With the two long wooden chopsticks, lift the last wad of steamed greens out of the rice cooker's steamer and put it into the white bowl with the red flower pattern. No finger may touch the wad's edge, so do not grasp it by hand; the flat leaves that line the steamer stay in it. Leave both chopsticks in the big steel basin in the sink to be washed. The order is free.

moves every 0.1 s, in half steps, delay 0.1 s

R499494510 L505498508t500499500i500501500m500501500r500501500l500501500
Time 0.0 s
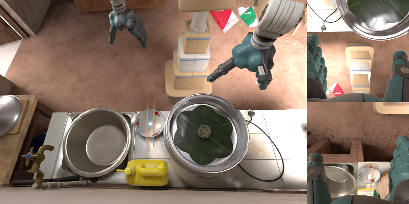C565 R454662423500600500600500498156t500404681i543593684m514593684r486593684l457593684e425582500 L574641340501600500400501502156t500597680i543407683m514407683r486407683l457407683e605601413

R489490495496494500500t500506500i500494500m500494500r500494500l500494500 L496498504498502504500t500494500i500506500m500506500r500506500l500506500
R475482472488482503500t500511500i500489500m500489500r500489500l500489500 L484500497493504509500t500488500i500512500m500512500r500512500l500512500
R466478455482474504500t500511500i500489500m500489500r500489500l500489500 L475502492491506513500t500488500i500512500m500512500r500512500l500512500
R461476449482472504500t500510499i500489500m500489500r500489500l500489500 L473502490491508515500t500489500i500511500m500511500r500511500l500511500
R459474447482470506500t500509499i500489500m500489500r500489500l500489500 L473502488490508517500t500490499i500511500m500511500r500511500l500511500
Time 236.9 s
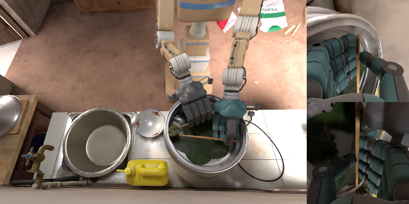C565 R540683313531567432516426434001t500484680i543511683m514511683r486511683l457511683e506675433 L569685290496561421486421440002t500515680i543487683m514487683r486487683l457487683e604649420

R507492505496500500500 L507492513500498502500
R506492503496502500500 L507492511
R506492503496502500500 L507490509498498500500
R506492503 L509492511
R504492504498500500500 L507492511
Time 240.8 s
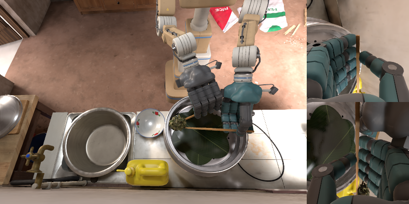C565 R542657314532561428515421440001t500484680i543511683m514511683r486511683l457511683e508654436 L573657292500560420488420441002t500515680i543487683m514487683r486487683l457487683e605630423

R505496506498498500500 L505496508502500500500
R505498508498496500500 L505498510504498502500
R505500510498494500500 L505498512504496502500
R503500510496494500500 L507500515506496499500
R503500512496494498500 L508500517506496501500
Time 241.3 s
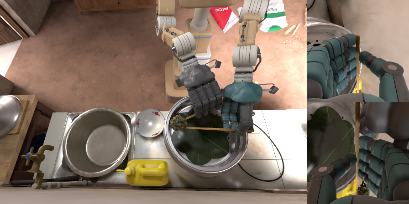C565 R543657315534560428517420442001t500484680i543511683m514511683r486511683l457511683e507655438 L573658293501562421490422438002t500515680i543487683m514487683r486487683l457487683e604629422

R505500514496494498500 L510500517506494501500
R507500511496492500500 L510502517508494501500
R507502511496492500500 L510502517508494501500
R505502510496494500500 L512502517508494501500
R505502510496494500500 L510502517506494501500
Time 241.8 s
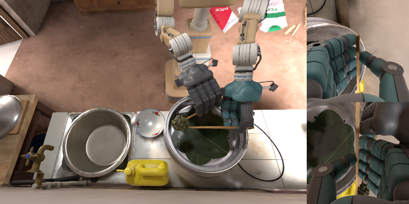C565 R544659318539557428520418446001t500484680i543511683m514511683r486511683l457511683e506658440 L575660297505567426494427432002t500515680i543487683m514487683r486487683l457487683e604628422

R507500509498494500500 L509498515506494501500
R507502509498494500500 L510500517506496499500
R507502507 L511500515504496500500
R507502509498496500500 L512504517504496502500
R507500509498494500500 L510500517506494501500
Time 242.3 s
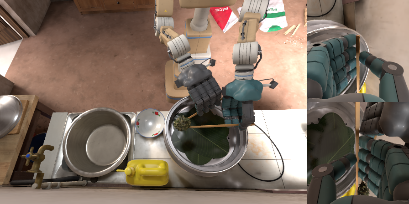C565 R545660319542556428522417449001t500484680i543511683m514511683r486511683l457511683e505659442 L577661300508571430498430428002t500515680i543487683m514487683r486487683l457487683e604629422

R505500510498494500500 L510500517506494501500
R503502508498494500500 L508500517506494501500
R503502510498494500500 L508502521508492501500
R503502510498494500500 L508502521508492503500
R503500510496492500500 L506502522508492503500
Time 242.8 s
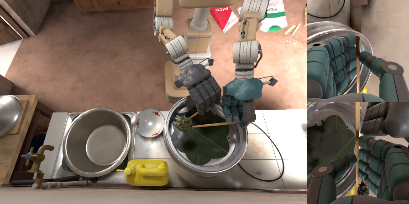C565 R546662321546554430525416452001t500484680i543511683m514511683r486511683l457511683e503660443 L579662303512576436504435424002t500515680i543487683m514487683r486487683l457487683e604628422

R501502510496492500500 L506502524508492501500
R501500510498494500500 L504500522508492501500
R501500510498494500500 L504500522508492503500
R501500510498494500500 L506500522508492503500
R501502508498494502500 L506500522506492503500
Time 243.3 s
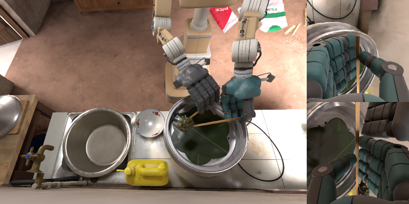C565 R545663323551553432528415455001t500484680i543511683m514511683r486511683l457511683e501661445 L580664308515581443512441420002t500515680i543487683m514487683r486487683l457487683e603626421

R501500508498494502500 L504500522506492503500
R499500510500494500500 L502500524508492503500
R499500510500494500500 L500500522508492503500
R499500508498494500500 L500500522508492503500
R501500508498494500500 L502500522508492503500
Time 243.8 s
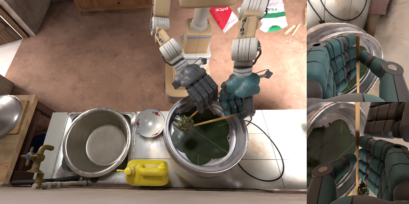C565 R545664325554552434531415458001t500484680i543511683m514511683r486511683l457511683e499662446 L579665313517585450520448417002t500515680i543487683m514487683r486487683l457487683e602624421

R501500508498494502500 L502500522506492503500
R501498508498494502500 L502500522506492503500
R499498508498494500500 L502500524506494503500
R499498508498494500500 L500498522506494503500
R499498508498494500500 L500500522508492503500
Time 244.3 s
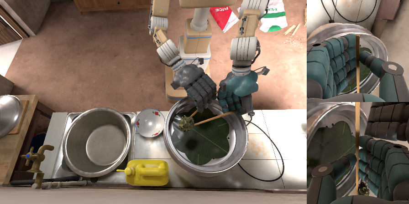C565 R544665326558552436534414461001t500484680i543511683m514511683r486511683l457511683e497662446 L579666317518589457528454416002t500515680i543487683m514487683r486487683l457487683e602623421

R499498508500494500500 L500496522508492503500
R499498508500494500500 L500498524508492503500
R499496508500494500500 L500498522506492503500
R499498508500494500500 L500496522506492503500
R499498506500494500500 L500496522506492503500
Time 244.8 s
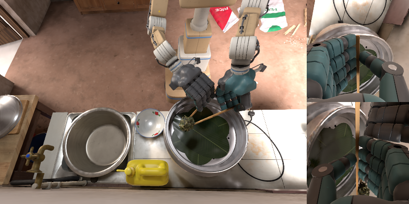C565 R543665328561551440536414463001t500484680i543511683m514511683r486511683l457511683e494661446 L578667322518592465536461415002t500515680i543487683m514487683r486487683l457487683e601620420

R499496506498494502500 L500496520506494503500
R499496506 L500496518506496503500
R501496506500496500500 L501496516504496504500
R501496506 L503496514502496502500
L503496512
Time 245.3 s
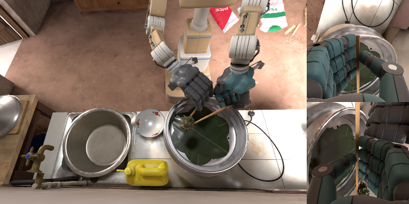C565 R542666328564551442538414466001t500484680i543511683m514511683r486511683l457511683e492660446 L577667325518594471542466416002t500515680i543487683m514487683r486487683l457487683e601618420

hold
hold
hold
R502498504500498500500 L503498510502500502500
L503498512502498502500
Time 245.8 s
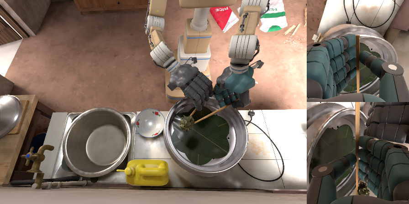C565 R542666329564551443538414466001t500484680i543511683m514511683r486511683l457511683e492660446 L577667326517594472543467416002t500515680i543487683m514487683r486487683l457487683e600618419

R498496504500498500500 L501496514502496504500
R499496506500496502500 L499498516504496504500
R499498506498494502500 L500498518504494504500
R499498506498494500500 L500498520505494506500
R499498506500496500500 L500498522507494505500
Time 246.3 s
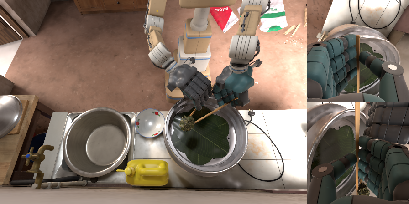C565 R541666329566551445540414468001t500484680i543511683m514511683r486511683l457511683e491659445 L576667328516596477548472417002t500515680i543487683m514487683r486487683l457487683e600617419

R499498508500496500500 L500498522506492503500
R499496508500494500500 L498498520506492503500
R497498506500494502500 L498498522507494505500
R497496506500494502500 L498494522505494506500
R499498506500494500500 L498496522507492505500
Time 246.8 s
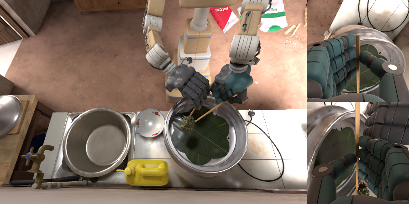C565 R540667330568552449542415469001t500484680i543511683m514511683r486511683l457511683e489658445 L574668332513598484555479419002t500515680i543487683m514487683r486487683l457487683e600616419

R499496506500494500500 L498496520506492503500
R497496506500494500500 L498496522506494503500
R497496506500494500500 L498498524507494505500
R499496508500496500500 L498496522505494506500
R499496506500496502500 L498494522505492506500
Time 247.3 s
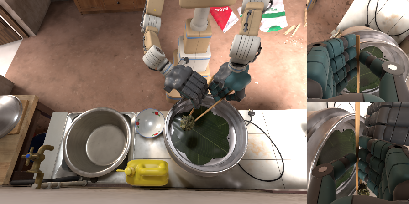C565 R538667331571552452543414471001t500484680i543511683m514511683r486511683l457511683e487657444 L572668336510599490561486422002t500515680i543487683m514487683r486487683l457487683e600614418

R499496506500494502500 L498496522507492505500
R499496506500494500500 L496496522507494505500
R497498506500494500500 L496496522505494506500
R497496508500494500500 L496498522505494506500
R497496506500494500500 L498498520505494506500
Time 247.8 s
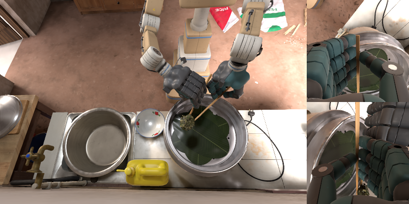C565 R537667333573552456545415474001t500484680i543511683m514511683r486511683l457511683e486655443 L570668339506600496567493426002t500515680i543487683m514487683r486487683l457487683e600613418

R497498506500494502500 L498496522507492505500
R499496506500494502500 L498496522507492505500
R499496506 L498496520505494506500
R499496506500496500500 L498496520505494506500
R499496506500494500500 L496496520505494506500
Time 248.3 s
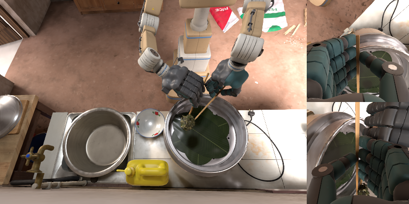C565 R536667333575553460547415476001t500484680i543511683m514511683r486511683l457511683e484653442 L568668342501600502573500431002t500515680i543487683m514487683r486487683l457487683e601612418

R496494504500494502500 L496496520505494508500
R497496506500494502500 L498498520507494507500
R499498506500494500500 L498496518507494507500
R498496504500496500500 L498494518505494508500
R496496504500496502500 L498496520505494506500
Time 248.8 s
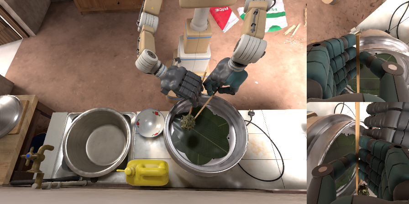C565 R535667334577553464548415478001t500484680i543511683m514511683r486511683l457511683e484651440 L565668345495600507576509436002t500515680i543487683m514487683r486487683l457487683e602611417

R497496506500496502500 L498498520505494508500
R499496506500496500500 L498496518505494508500
R499496506500494500500 L500498520505496508500
R498496504 L498496518505496508500
R498496504500496502500 L498498518505494508500
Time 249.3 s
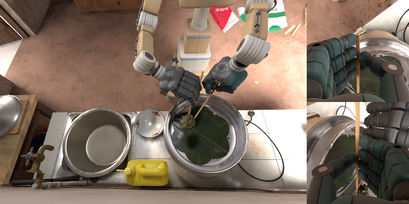C565 R533667335578553468549415480001t500484680i543511683m514511683r486511683l457511683e483649439 L563668347488599512579517441002t500515680i543487683m514487683r486487683l457487683e603613417

R499496506500496502500 L497496516505494508500
R499496506500496500500 L499498516505496508500
R498496504500496500500 L499496516505498506500
L501496516502498504500
L503496514500498504500
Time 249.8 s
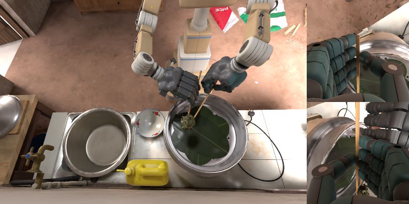C565 R532667335579554471551416481001t500484680i543511683m514511683r486511683l457511683e483648437 L561668349482597515580523445002t500515680i543487683m514487683r486487683l457487683e604613417

hold
hold
L503494510500500500500
hold
hold
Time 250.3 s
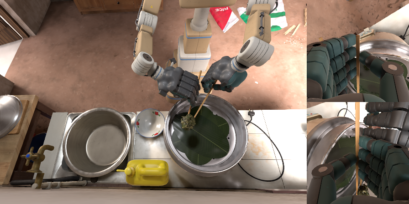C565 R532667335579554471551416481001t500484680i543511683m514511683r486511683l457511683e483648437 L561668349481597516580524446002t500515680i543487683m514487683r486487683l457487683e605613417

hold
R502496504
L505498512
hold
L505496512
hold
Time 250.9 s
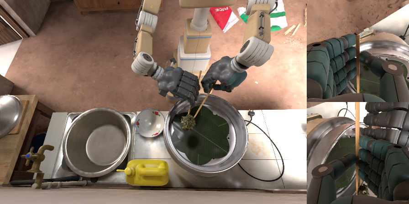C565 R532667335579554471551416481001t500484680i543511683m514511683r486511683l457511683e483648437 L561668349481597516580524446002t500515680i543487683m514487683r486487683l457487683e605614417

L505496512
hold
R502496504498498500500 L503496512500500502500
R500496504
R500494504500498502500 L501496512502498504500
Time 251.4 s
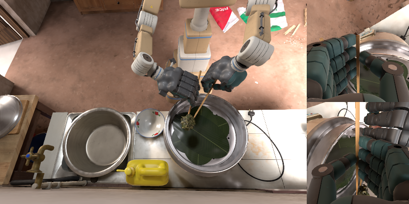C565 R532667335579554471551416482001t500484680i543511683m514511683r486511683l457511683e482648437 L561668349481597516580525446002t500515680i543487683m514487683r486487683l457487683e605615417

R500494504500498502500 L501496514503496506500
R498494504500496500500 L501496514503496506500
R499496506500496500500 L499498514503496506500
R498496504 L497496514505496508500
R498496504498496500500 L497496514505496508500
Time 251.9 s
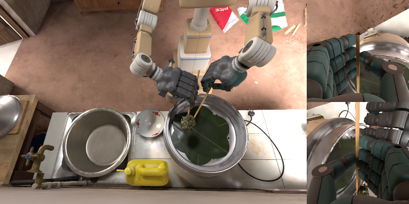C565 R531667335580554473552416483001t500484680i543511683m514511683r486511683l457511683e482646436 L560669351475595518581531450002t500515680i543487683m514487683r486487683l457487683e606616417

R498494504 L499496514503496508500
R499494506500496502500 L497498514505496510500
L497498514505496510500
R500496504500496500500 L497496514503496508500
R498498504 L499498514503496508500
